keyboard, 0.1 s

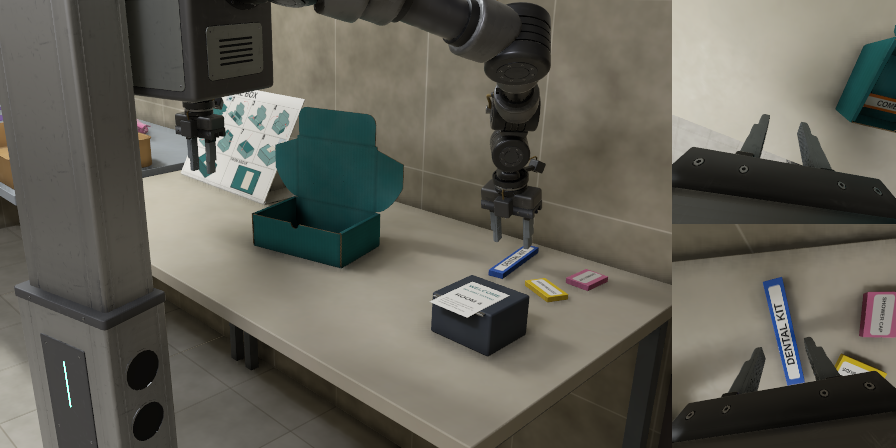R 364 512 1345, 15 97 20, 79 0 -62, 55. L -306 410 1545, 0 100 0, 84 0 -55, 40. Base. Camera 1353, 0 34 94, 100 0 0

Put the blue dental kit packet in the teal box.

R> d2 f11 w2
